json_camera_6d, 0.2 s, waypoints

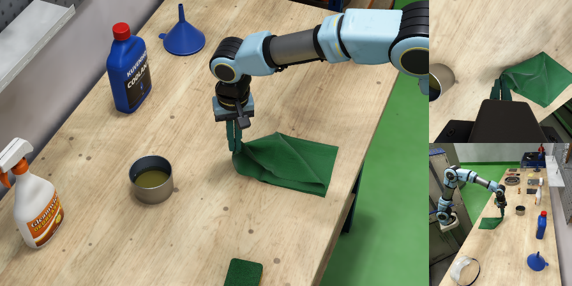R 44 3 1439, 5 66 75, 99 -14 6, 2. Camera 1164, -4 -66 -75
{"arm": {"position": [0.044, 0.003, 1.439], "rotation": [-0.143, -0.734, 0.663, 0.989, -0.138, 0.061], "gripper": 0.002}}

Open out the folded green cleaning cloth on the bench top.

{"arm": {"position": [0.012, 0.009, 1.464], "rotation": [-0.362, -0.684, 0.633, 0.931, -0.302, 0.206], "gripper": 0.006}}
